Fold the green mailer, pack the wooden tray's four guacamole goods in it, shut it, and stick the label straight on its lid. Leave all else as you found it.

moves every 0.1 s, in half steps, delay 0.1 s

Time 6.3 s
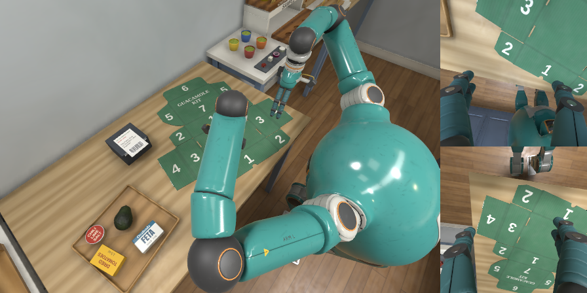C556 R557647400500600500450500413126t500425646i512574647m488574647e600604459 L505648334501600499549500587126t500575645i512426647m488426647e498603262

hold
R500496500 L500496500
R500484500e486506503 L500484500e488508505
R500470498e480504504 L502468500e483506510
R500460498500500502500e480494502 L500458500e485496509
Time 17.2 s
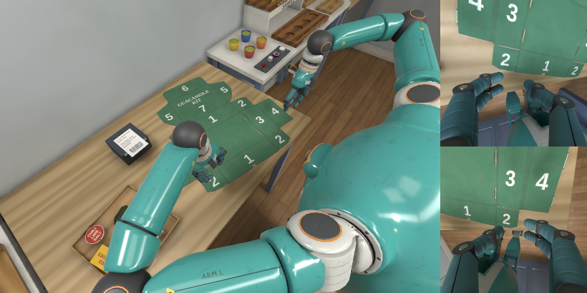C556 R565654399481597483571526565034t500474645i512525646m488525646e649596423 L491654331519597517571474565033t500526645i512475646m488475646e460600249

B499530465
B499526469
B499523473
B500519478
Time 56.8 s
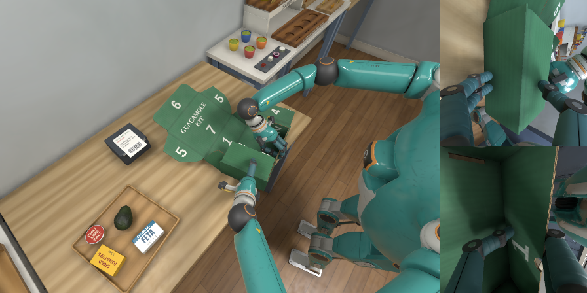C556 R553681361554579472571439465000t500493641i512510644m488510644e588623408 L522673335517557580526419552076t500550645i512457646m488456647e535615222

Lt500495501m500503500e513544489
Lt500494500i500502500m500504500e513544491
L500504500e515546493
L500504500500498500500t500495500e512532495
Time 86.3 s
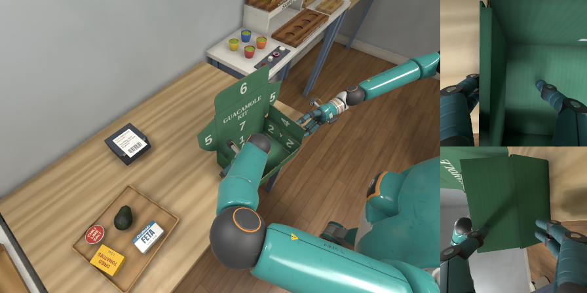C556 R568663378416536460530593520079t500448645i512545647m488545647e684610411 L511684344478596518576506565074t500547645i512455647m488455647e507594269

R463514489520492480500t500503501e419440516
R469522489520494478500t500504501e421430511
R475526492520496480500t500503500
R484538496515498485500t500507500i500497500m500497500
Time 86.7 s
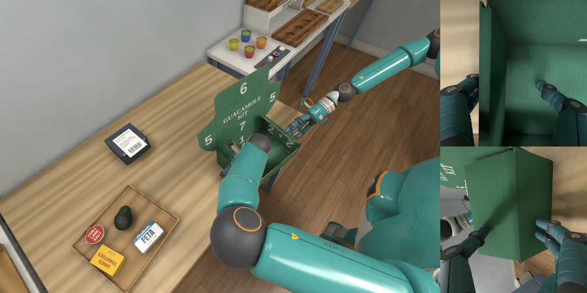C556 R561667376424553462541584535079t500449646i512545647m488545647e667597413 L511684344478596518576506565074t500547645i512455647m488455647e507594269

R492542499t500508500i500495500m500496500
R496532498m500495500
hold
Rt500507500
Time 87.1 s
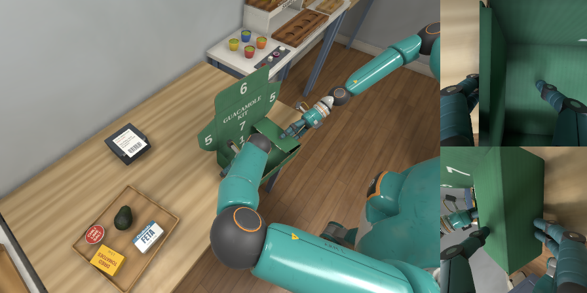C556 R560672376426556464544582538074t500451646i512541647m488544646e663597414 L511684344478596518576506565074t500546645i512455647m488455647e507594269

R498504496
hold
Rt500504500i500501500m500498500
Rt500503500m500499500 Lt500505501
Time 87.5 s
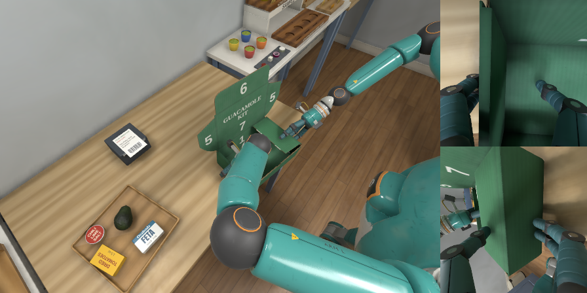C556 R560672376426557464544581538073t500452646i512540647m488544646e663597413 L511684344478596518576506565074t500546645i512455647m488455647e507594269

Rt500502500i500502500
Rt500501500i500502500
Ri500502500m500500501
R498506498500500500500t500501500i500502500e504512502 L500512500
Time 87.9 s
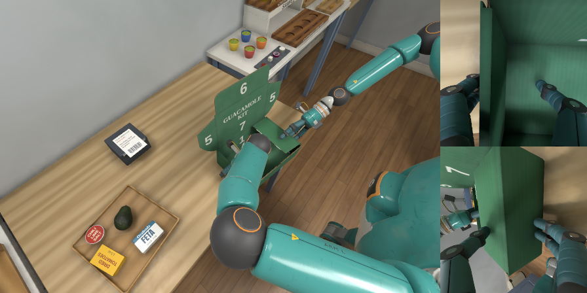C556 R560672376426557464544582538075t500451646i512542647m488544646e663597413 L511684344478596518576506565074t500547646i512455647m488455647e507594269

Re506514501
Rt500504500i500499500m500498500
Rt500507500i500497500m500496500e508514501
Re508520501 Lt500504500
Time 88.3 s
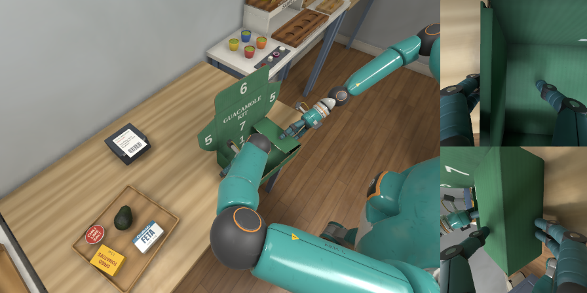C556 R560672376426556464543582538076t500451645i512542647m488545647e664599414 L511684344478596518576506564074t500547646i512455647m488455647e507594269

R500504500t500508500i500496500m500494500e510518501
Rt500507500e510520501
Rt500504500i500499500m500495500e514526501
Rt500502500i500501500m500496500e518532500
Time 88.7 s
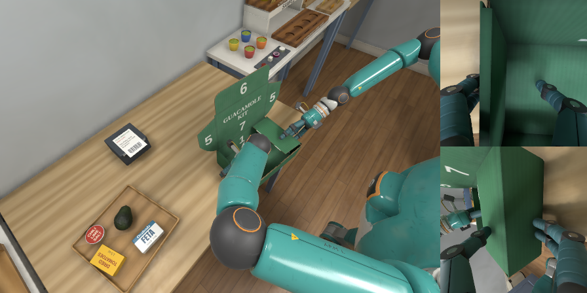C556 R560672376426556464544582538072t500454645i512540647m488544647e666603414 L511684344478596518576505564074t500547646i512455647m488455647e507594269

R498504500498502500500m500497500e520540498
Rt500501500m500498500e522546498 Lt500504500
Rt500501500i500501500e522550496
R498502498500500500500i500501500e522554494
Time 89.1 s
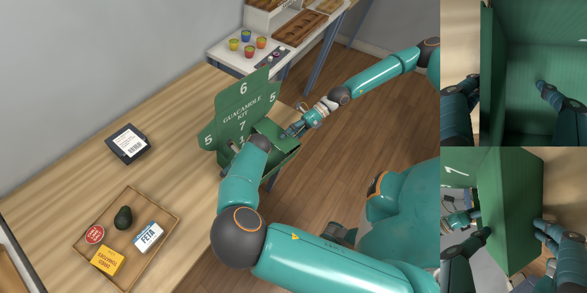C556 R560672376426556464544582537073t500452645i512541647m488544646e671612413 L511684344478596518576506565074t500547645i512455647m488455647e507594269

Rt500501500e519556492 Lt500504500
R498502500i500501500m500498500e519558490
Re519560488
R498502502e513544489
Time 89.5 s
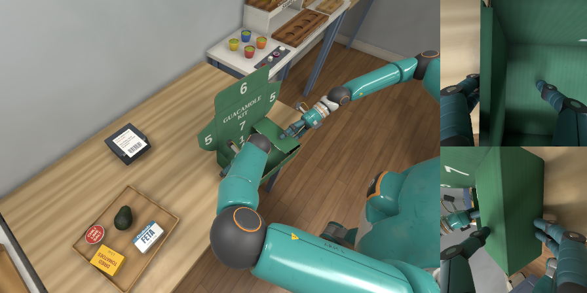C556 R560672376426557464544581538075t500452645i512542647m488546646e675623411 L511684344478596518576506565075t500547645i512455647m488455647e507594269

Rt500502500
Rt500503500m500497500
hold
hold
R493510507508508499500t500507500i500497500m500494500 Lt500503500
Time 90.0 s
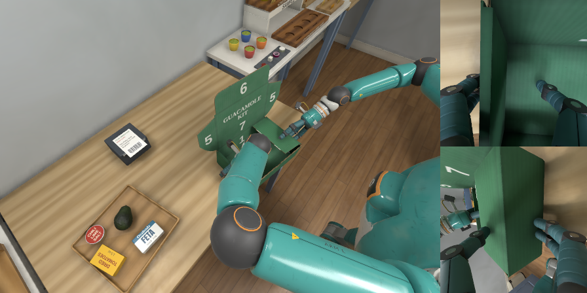C556 R560672376426556464544582538075t500451645i512542647m488545646e675626411 L511684344478596518576506565075t500547645i512455647m488455647e507594270

R485514511516514499500t500508500
R481514514518516496500t500508500i500496500m500495500
R479512516518516496500t500507500i500497500m500494500
R479510516520514496500t500506500i500496500m500493500
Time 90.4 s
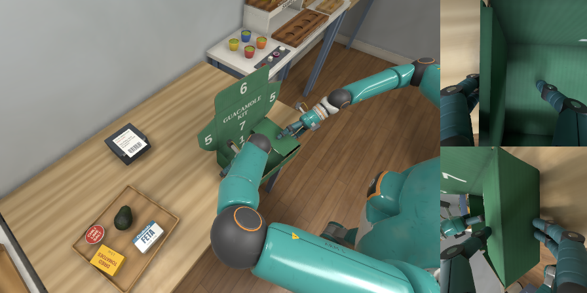C556 R558674378424561477549576542068t500456645i512539647m488543646e673628410 L511684344477596518576506565075t500547645i512455647m488455647e507594270

R479508516522512496500t500506500m500492500 Lt500503501
R479508516522512496500i500497500m500492500
R482508518522512494500t500506500i500497500 Lt500502501
R482510518525512492500m500493500
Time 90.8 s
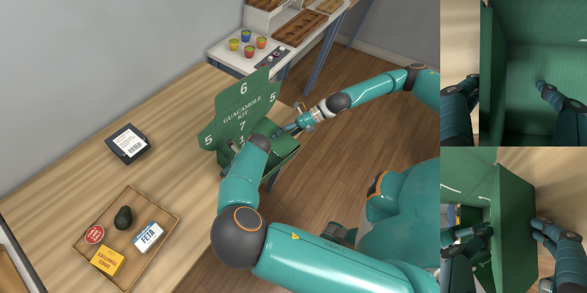C556 R554676381425566493555568549062t500458645i512536647m488539646e667633410 L511684344477596518576506565074t500547645i512455647m488455647e507594270

R481510516529510489500
R481508516535510485500t500506500m500497500
R481506516542510478500t500507500i500497500m500496500
R483502514555508461500t500508499i500496499m500496499
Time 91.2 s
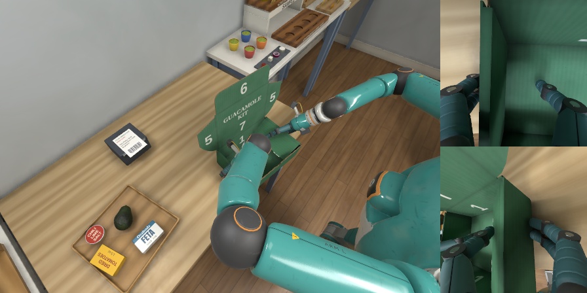C556 R551677385432572514565549558057t500460645i512534647m488535646e655635409 L511684344478596518576506565074t500547646i512455647m488455647e507594270

R483498512565508446500t500509499i500495499m500495500e351470480
R483500514555508461500t500509499i500494499m500494500
R485510515531506489500t500508499i500495500m500494500
R495514515504504520500i500496500
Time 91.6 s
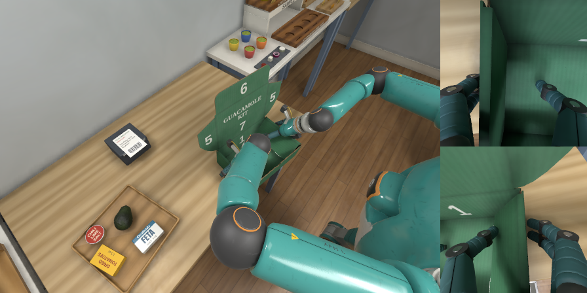C556 R548677387455576547576505565044t500468645i512528646m488529646e633632405 L511684344478596518576505565075t500547646i512455647m488455647e507594269

R501514510486504542500t500505500i500496500m500496500
R503508506492502527500t500506500i500496500m500496500
R498504502510500497500t500507499i500496499m500495499 Lt500502500
R494500501520500478500t500508498i500495499m500494499
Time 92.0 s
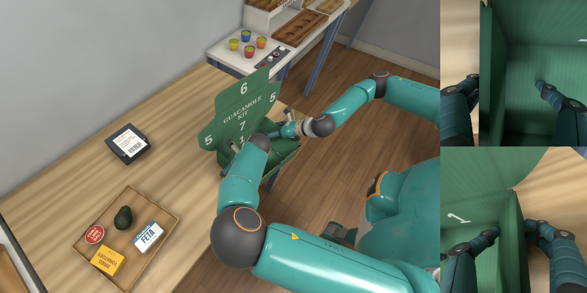C556 R548679389444568546575518564037t500471645i512524646m488526646e639635406 L511684344478596518576506565074t500546646i512455647m488455647e507594270

R496498500523502472500t500509498i500494499m500492498
R498498498522500476500i500493499m500492499e447474487
R498498498516500480500t500508499i500491498m500492498e455464492
R500496500507500491500t500508498i500489497m500492498
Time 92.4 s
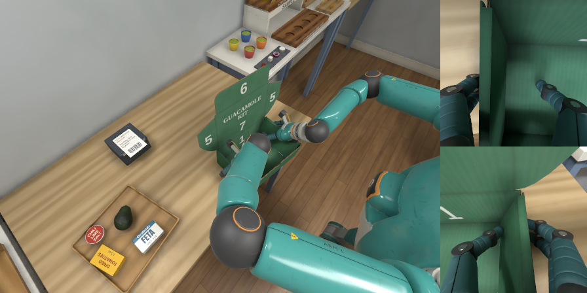C556 R547679389456569558576494565028t500477644i512522646m488522646e628630403 L511684344478596518576506565074t500546645i512455647m488455647e507594270

R502494502496500502500t500508498i500488497m500491498
R504496504491500511500t500509498i500487497m500491498
R505496506487500513500t500509497i500487496m500491497
R507498505485500515500t500511496m500491497
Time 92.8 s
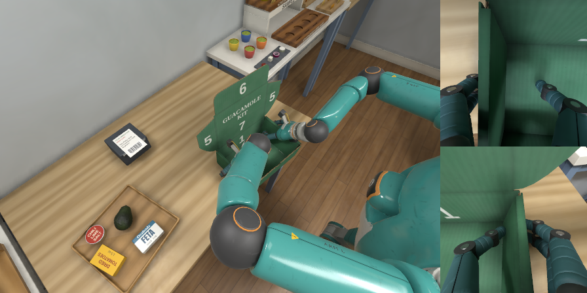C556 R548678390455569556576498564022t500479644i512518646m488518645e632630405 L511684345478596518576505565074t500546645i512455647m488455647e507594269

R507496505486500517500t500513496i500488496m500490497
R507496505486500517500t500514495m500490497
R507496507486500517500t500515495m500490497
R507498507487500515500t500517494i500490496m500489497
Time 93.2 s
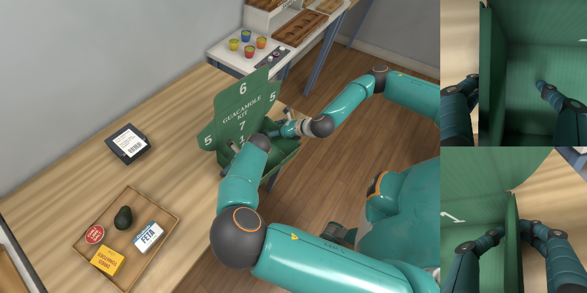C556 R549678390447569549576512564019t500479644i512515645m488517645e638631407 L511683344478596518576505565075t500547645i512455647m488455647e507594269

R505500506489500511500t500518493i500490496m500488496
R500498504495500509500t500519492i500489496m500487496 Lt500499501
Rt500520492i500488496m500485495
R500498502
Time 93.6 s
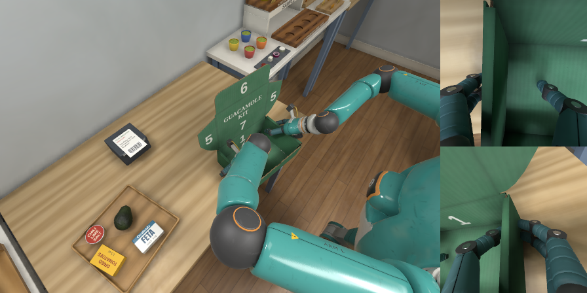C556 R550678391441567544574524563018t500480645i512513645m488517645e645632408 L511684345478596518576505565076t500549645i512455647m488455647e507594269

Rt500522491i500488495m500484495 Lt500498501
Lt500498500
Rt500523489i500486494m500483494
Lt500497500
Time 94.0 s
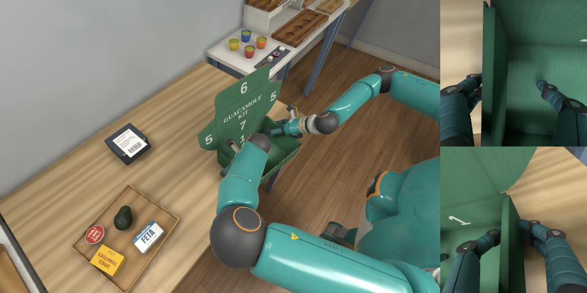C556 R550678391441567544574523563017t500480645i512513645m488517646e644632408 L511683345478596518576505565076t500548646i512455647m488455647e507594270

Rt500520491i500488495m500485495
R500498502504502496500t500508497i500495498m500494498
R500500502509502489500t500499500i500501500m500501500e476488498 Lt500497501
R500502504513500485500 Lt500496501
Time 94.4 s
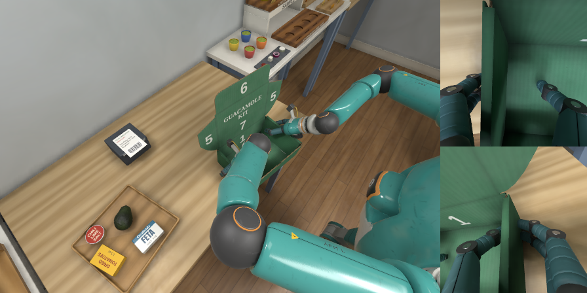C556 R550678391443568546575520563018t500480645i512513645m488517646e642631408 L511684345478596518576505565076t500548645i512455647m488455647e507594270

R500502504515500485500t500501500
R500504502514500483500i500499500
R500506502514500483500 Lt500496500
R500508502514500483500t500503499m500499500
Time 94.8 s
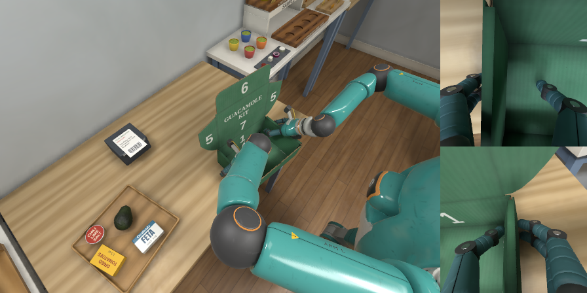C556 R550678391451569553576505565021t500478646i512514645m488517646e635629407 L511684345478596518576505565075t500548646i512455647m488455647e507594270

R500508502514502481500t500504499
R500508502514502481500 Lt500495500
R500508502514500481500t500501500i500502501m500500501e465486487
R502508504507500489500m500497501e480484496
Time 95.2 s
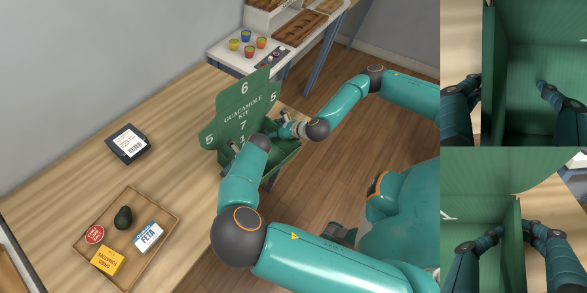C556 R549678391459568560576488564021t500477645i512515646m488517646e628627404 L511684345478596518576505565075t500547646i512455647m488455647e507594270

R504508504498500500500t500500501
R504508504489500509500m500496500
R504508504485502513500t500501500m500495500 Lt500495500
R504506504484502518500m500495500
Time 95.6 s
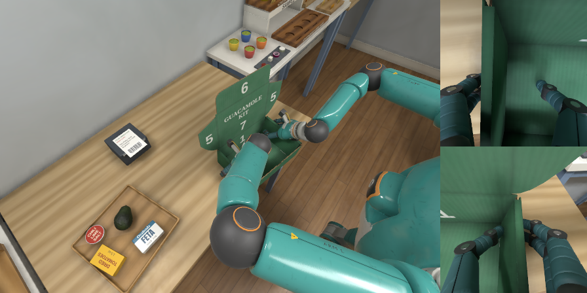C556 R550678392457569558576492565023t500475646i512516647m488514646e631627406 L511684345478596518576505565075t500547645i512455647m488455647e507595270

R502504504482500520500m500495500
R502502504482500520500t500510497i500495498m500496498
R502502504482500520500t500520493i500488496m500489495
R500500502487500515500t500528488i500482492m500483491
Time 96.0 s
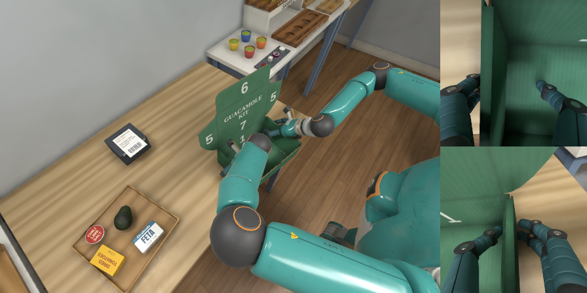C556 R550678392449569551576509564022t500475646i512516646m488512647e638628408 L511684345478596518576505565074t500547645i512455647m488455647e507595270

R500500502m500482491
Rt500526489i500488495m500480491
hold
Lt500495501
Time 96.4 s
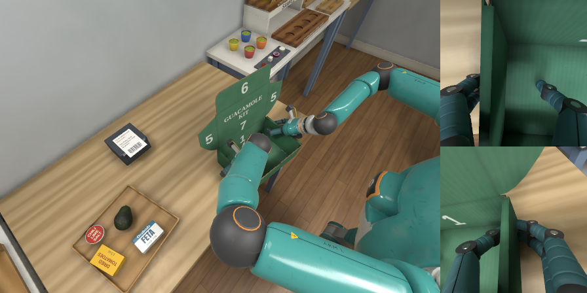C556 R550678392445568547575517564013t500480645i512509644m488511646e641629409 L511684345478596518576505565074t500547645i512455647m488455647e507595270

Rt500522490i500489495
hold
hold
Lt500496500
